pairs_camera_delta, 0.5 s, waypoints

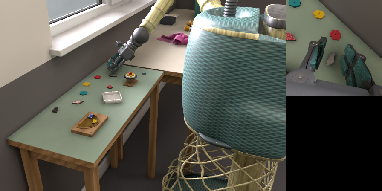R -169 -154 1574, -69 69 22, -20 -47 86, 44. Camera 680, 2 -88 -48

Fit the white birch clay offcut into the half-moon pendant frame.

position x=+0 y=+19 z=+11 rotation rx=+0.5 ry=+0.0 rz=+0.0 grip=-17
